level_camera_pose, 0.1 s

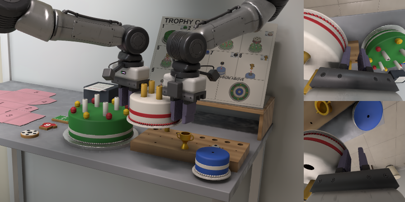R 88 301 967, 1 100 0, 75 -1 -66, 23. L -50 303 1085, 0 100 0, -75 -1 66, 23. Base. Camera 465, 1 26 96, 100 -4 0
R522575492501600500575499434023 L488576521500600500425499566023 B500500500

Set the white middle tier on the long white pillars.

R518571497500600500576500435025 L484571526499600500424499565025
